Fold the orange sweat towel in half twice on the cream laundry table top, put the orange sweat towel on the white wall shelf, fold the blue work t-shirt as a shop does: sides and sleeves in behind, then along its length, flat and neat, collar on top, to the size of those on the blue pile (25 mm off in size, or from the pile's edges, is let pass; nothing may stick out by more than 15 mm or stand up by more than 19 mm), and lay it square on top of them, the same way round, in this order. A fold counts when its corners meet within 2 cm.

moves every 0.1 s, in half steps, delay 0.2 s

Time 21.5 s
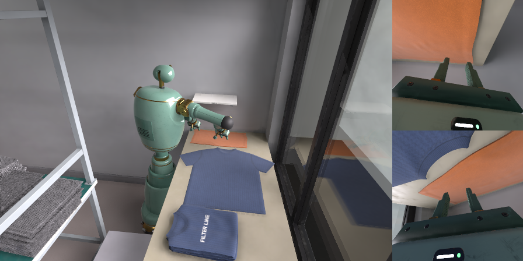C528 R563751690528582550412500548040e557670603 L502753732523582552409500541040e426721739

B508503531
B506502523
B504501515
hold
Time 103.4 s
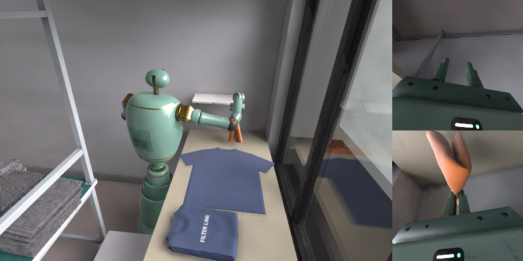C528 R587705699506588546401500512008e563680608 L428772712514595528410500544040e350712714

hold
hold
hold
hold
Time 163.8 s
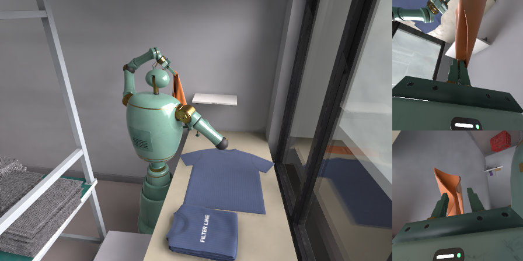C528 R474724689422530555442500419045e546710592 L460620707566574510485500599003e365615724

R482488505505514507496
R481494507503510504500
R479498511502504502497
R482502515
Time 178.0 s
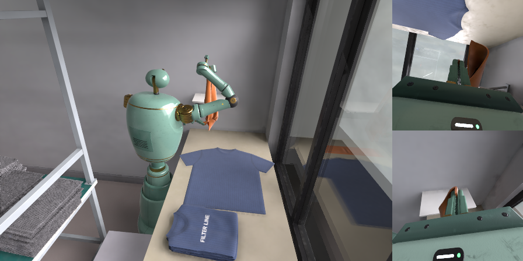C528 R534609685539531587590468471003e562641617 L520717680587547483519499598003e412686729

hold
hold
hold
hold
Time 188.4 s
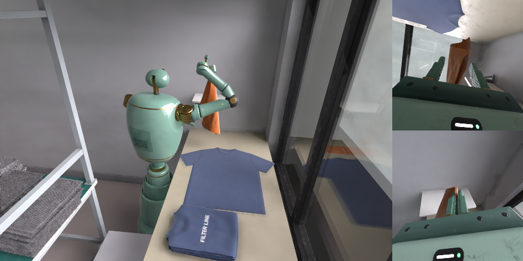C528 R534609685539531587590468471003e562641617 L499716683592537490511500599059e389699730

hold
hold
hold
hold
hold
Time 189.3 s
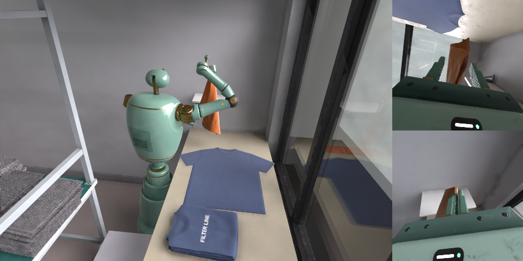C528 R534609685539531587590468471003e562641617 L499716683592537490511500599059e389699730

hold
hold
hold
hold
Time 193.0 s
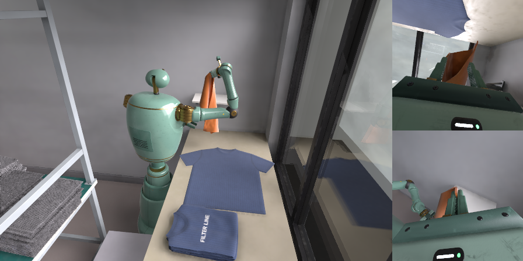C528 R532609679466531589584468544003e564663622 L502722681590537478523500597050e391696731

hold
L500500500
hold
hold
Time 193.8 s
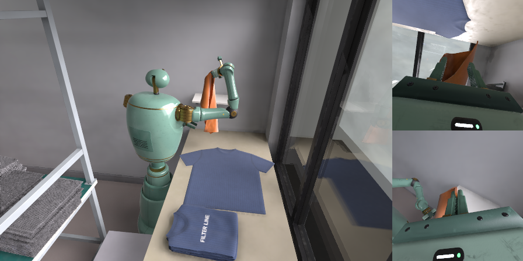C528 R532609678461531587582468548003e564663622 L503722680590537477524500597050e392696732

hold
hold
hold
hold
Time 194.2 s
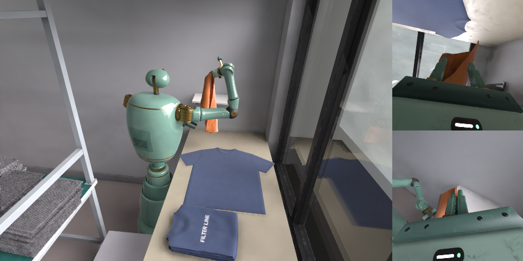C528 R532609678462531587582468548003e564663622 L503722680590537477524500597050e392696732

hold
hold
hold
hold
hold
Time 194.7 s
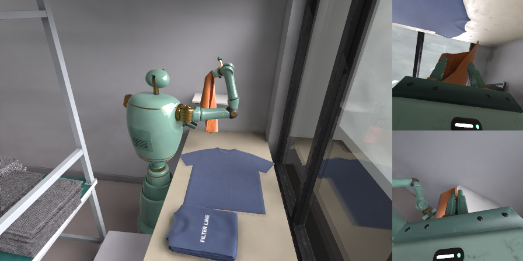C528 R532609678462531587582468548003e564663622 L503722680590537477524500597050e392696732

hold
hold
hold
hold
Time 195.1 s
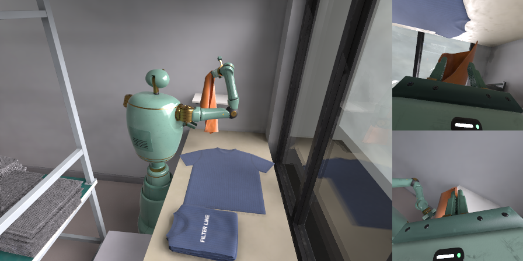C528 R532609678462531587582468548003e564663622 L503722680590537477524500597050e392696732

hold
hold
hold
hold
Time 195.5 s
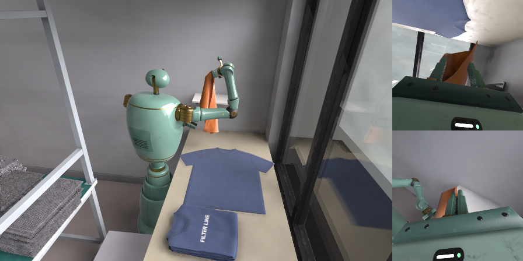C528 R532609678462531587582468548003e564663622 L503722680590537477524500597050e392696732

hold
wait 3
L503498495
L509498491500500500497
L514496484
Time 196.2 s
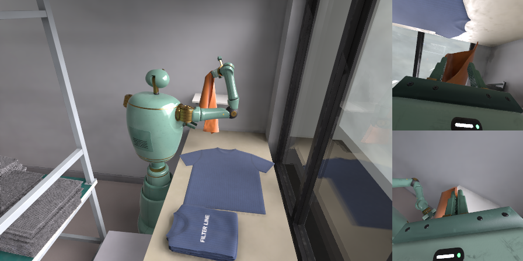C528 R532609678462531587582468548003e564663622 L503722680590537477524500597050e392696731

L519494479500500500496
L523494476
L527494474500502500497
L528494472
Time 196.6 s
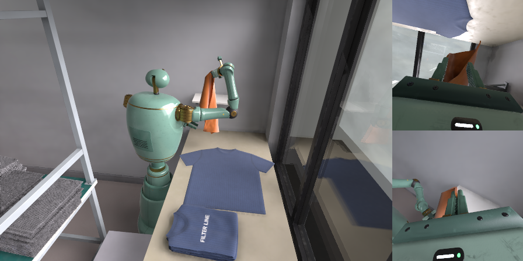C528 R532609678462531587582468548003e564663622 L506722677590537477525500597045e397697730

L528492472
L525494474
L519494477500502500497
L514496484
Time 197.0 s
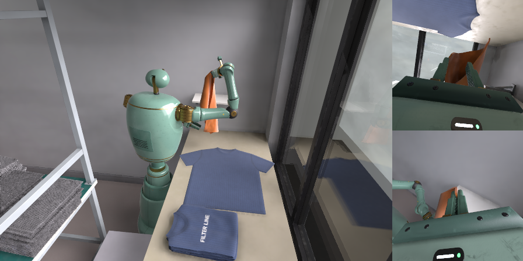C528 R532609678462531587582468548003e564663622 L513720671590537476525500597042e405698726

L510496488
L505498493
hold
hold
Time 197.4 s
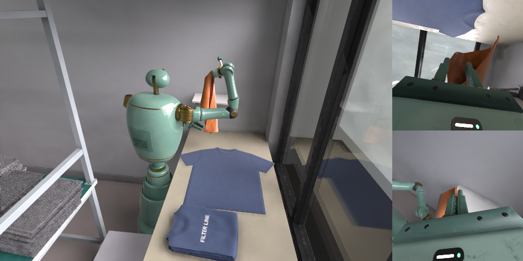C528 R532609678462531587582468548003e564663622 L516720668589537476526500596039e408698725

hold
hold
hold
hold
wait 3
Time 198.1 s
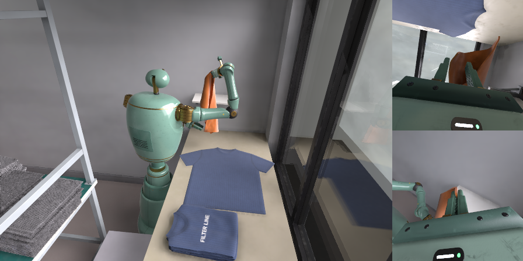C528 R532609678462531587582468548003e564663622 L516720668589537476526500596039e408698725

hold
hold
hold
hold
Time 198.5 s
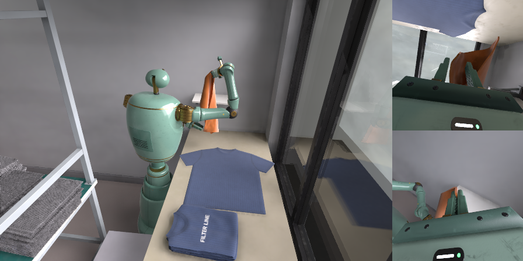C528 R532609678462531587582468548003e564663622 L516720668589537476526500596039e408698725

hold
hold
hold
hold
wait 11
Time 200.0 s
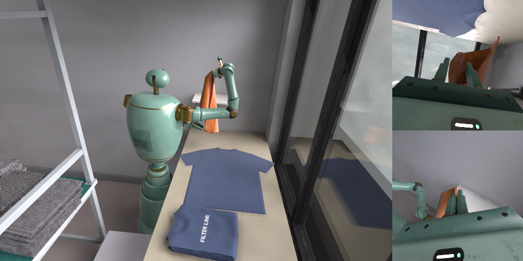C528 R532609678462531587582468548003e564663622 L516720668589537476526500596039e408698725

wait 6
L504500497
L508502497
L514506496
L517506493
L521508491
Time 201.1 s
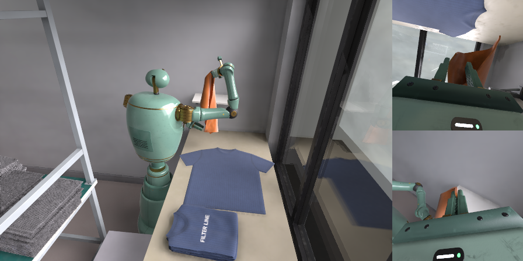C528 R532609678462531587582468548003e564663622 L517720667589537476526500596039e410699724

L525510490e523498489
L525510490
L525508492
L523508493
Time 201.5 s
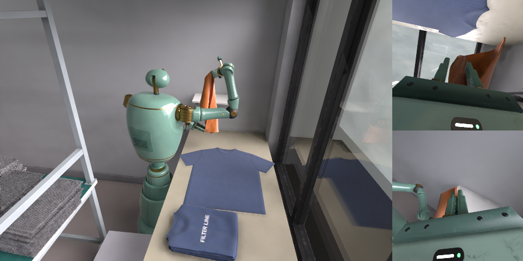C528 R532609678462531587582468548003e564663622 L523723665589537476526500596039e415699721

L519506493500500500497
L513504494500500500497
L510504497
hold
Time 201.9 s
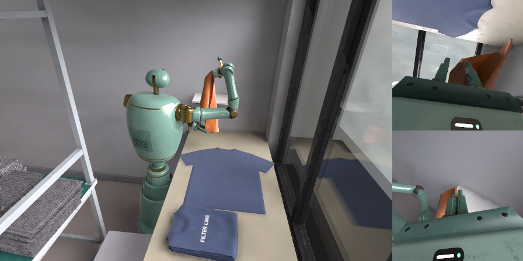C528 R532609678462531587582468548003e564663622 L527724664589538476526500596036e418699719

hold
hold
hold
hold
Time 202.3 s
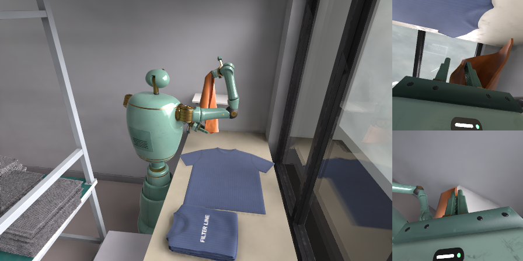C528 R532609678462531587582468548003e564663622 L528724664589538476526500596036e419699718

L500500498500500500465
hold
hold
hold
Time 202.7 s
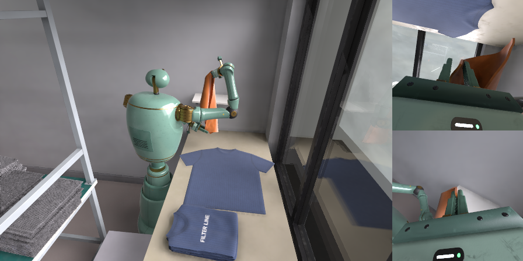C528 R532609678462531587582468548003e564663622 L528725663589538476526500596003e419699718

hold
hold
hold
hold
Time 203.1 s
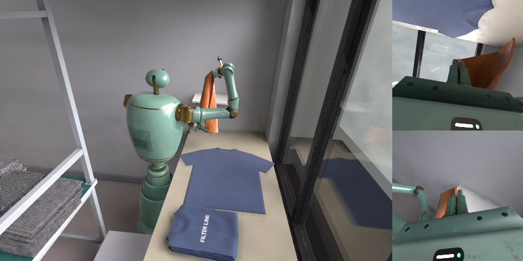C528 R532609678462531587582468548003e564663622 L528725663589538476526500596003e419699718

hold
hold
hold
hold
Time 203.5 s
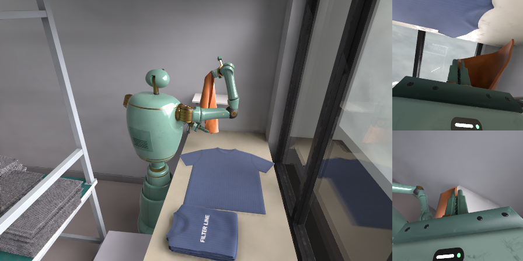C528 R532609678462531587582468548003e564663622 L528725663589538476526500596003e419699718

hold
hold
hold
hold
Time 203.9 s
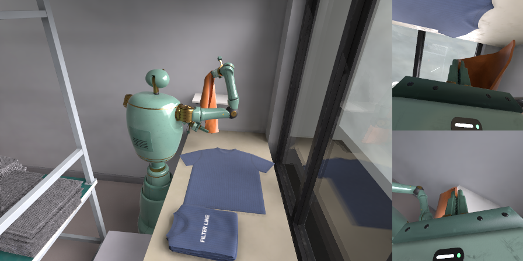C528 R532609678462531587582468548003e564663622 L528725663589538476526500596003e419699718

hold
hold
hold
hold
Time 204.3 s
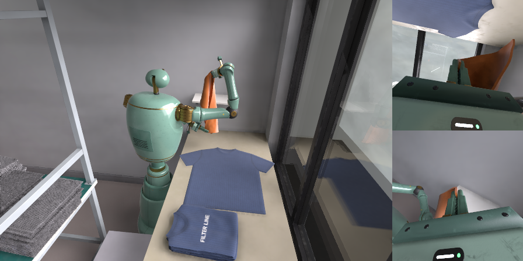C528 R532609678462531587582468548003e564663622 L528725663589538476526500596003e419699718

hold
hold
R503498495500504502500 L498498500
R507498491499510504500
R512500484497516507500 L498496500502498502500
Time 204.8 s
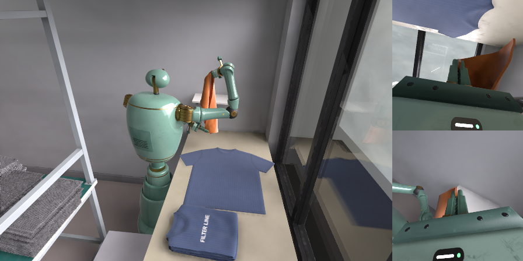C528 R532609678462531587582468547003e564663621 L528725663589538476526500596003e419699718

R519500479497522508500 L498496500503498504500
R525502476498526512500 L498494500
R529502476496530515500 L498494502503500504500
R533504475496532515500 L496492503503498506500
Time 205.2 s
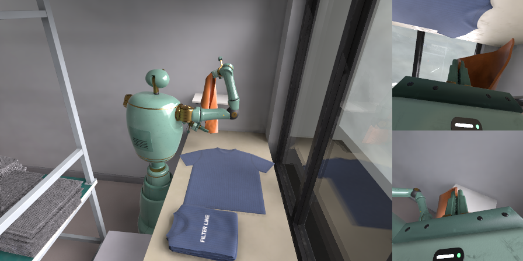C528 R536610674472530591589473536003e565663613 L528724664589539477525499597003e419698719

R533506477496534513500 L494492503503498506500
R535508479496534513500 L494490503503498504500
R537508478496534515500 L493490505503498504500
R538510480496532515500e496498458 L493490505503498504500
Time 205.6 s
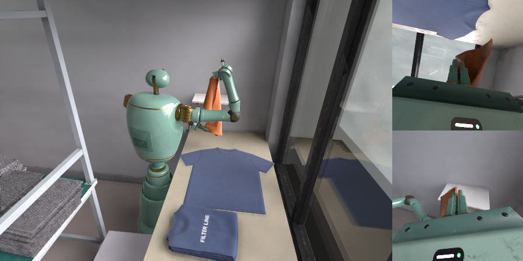C528 R543611669492531595598484514003e565662602 L527722664588543478525498597003e420695720

R538510482496532515500e495494466 L493488505503498504500
R540512484496534513500 L493488507503498504500
R540514484496534513500 L491488507503498504500
R540514486496532513500 L491486505503498506500
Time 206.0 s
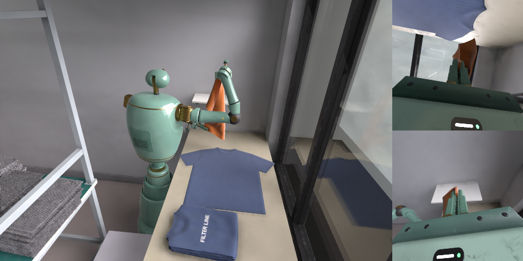C528 R552613665511534593599495490003e564661593 L525720666587545480523498597003e420692722

R541516488496532515500 L491484507
R543516488496534515500 L491486507503500504500
R543518488496534515500 L489486508503498506500
R543520490495528519500 L487486508505496509500
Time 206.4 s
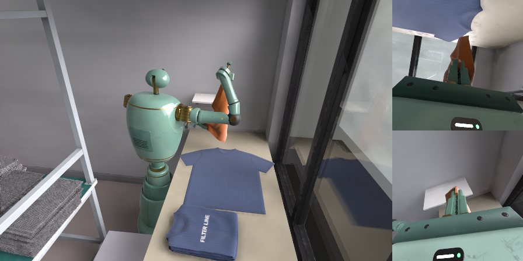C528 R561617663530539587594505466003e562659585 L523717667586548482522497597003e420688724

R544524494493524523500 L485486510508494513500
R546530495494522527500 L480484513508494515500e508448511
R548538497494520527500e496500486 L476482516509494517500
R548544499494520527500 L470480518511494517500
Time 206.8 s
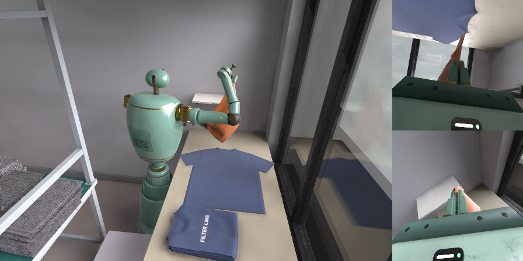C528 R571622661540548578583516447003e561657582 L520715669582556487520494598003e421680726

R549550501494520529500 L469478521511494519500
R549554503494520529500 L469478521509492519500
R547556503494520529500 L467478521509492519500
R543556504494520529500 L467478521511492519500
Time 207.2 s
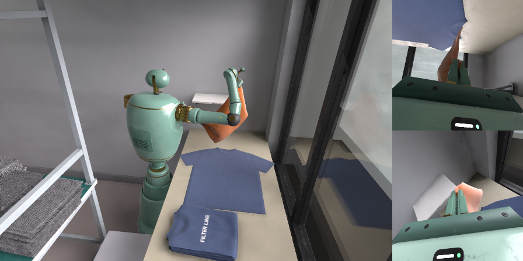C528 R582632661539560570570531435003e560657579 L514710674575566494517490598003e421668728

R540558508494520529500 L467480523511492519500
R536564513492520529500 L467480523513492522500
R535566517492520529500 L465480525514490526500
R533570521494520527500 L463482526514490528500
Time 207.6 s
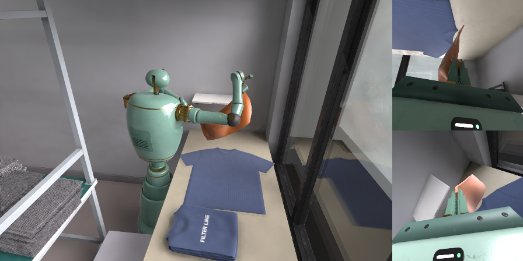C528 R591645663534571561551541424003e561659581 L507706678565576504513484598003e421656728

R532574526494520527500 L463482526516490530500
R528576528494520529500 L463480524516488530500
R525578531494520529500 L465482523516488528500
R516580530494518527500 L469486523516490528500
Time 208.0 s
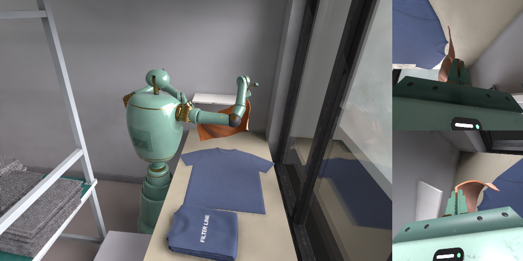C528 R598661668525581553530546416003e563664589 L499702684547587517510475596003e422641725

R510580529494518525500 L471486520516490528500
R506578527493516523500 L472488518514488528500
R504578528495516521500 L474488518514488528500
R501572524497514521500 L478490515514490524500
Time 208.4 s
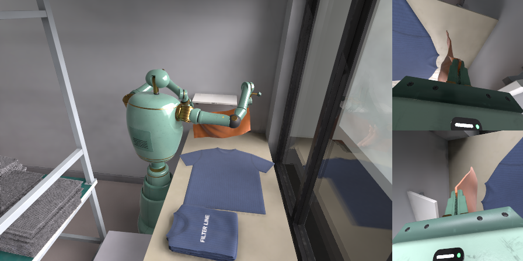C528 R602681675513588545506545411003e564669596 L492699689524592532509466593003e425631718

R501564520496512517500 L481492511513492520500
R500548516498510512500 L485496508511494517500
R499532510499506508500 L491496505506496511500
R501514504499504504500 L494498503503498506500
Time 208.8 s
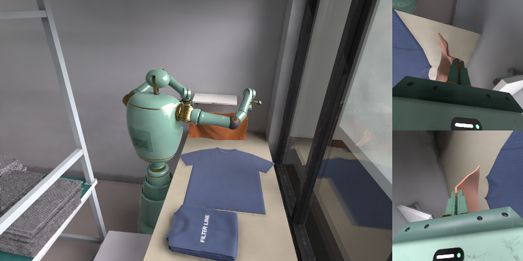C528 R602695680506590542494543410003e564674600 L488698692509591540509459591003e428625712

R500504500 L496498501502500502500
hold
hold
L500500500
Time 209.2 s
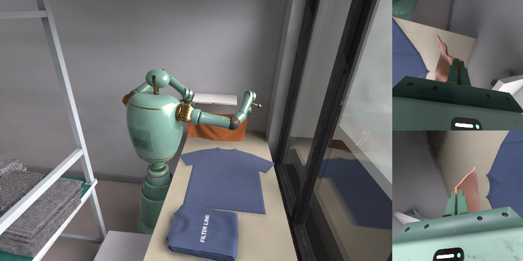C528 R603698681504591542490542410003e564675601 L487698692504591542510458590003e429624710

hold
hold
hold
hold
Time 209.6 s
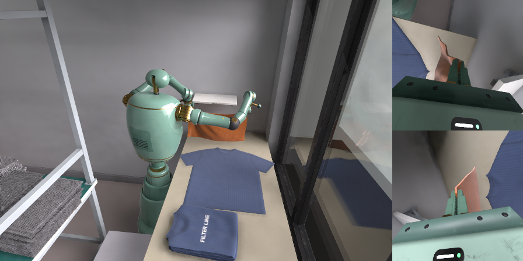C528 R603698680504591542490542410003e564675601 L487698693504591542510458590003e429625710

R498498500
hold
hold
hold
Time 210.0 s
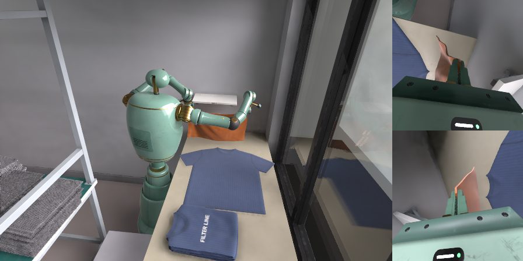C528 R602698681505591542490542410003e564675601 L487698692504591542510458590003e429625710

hold
hold
hold
hold
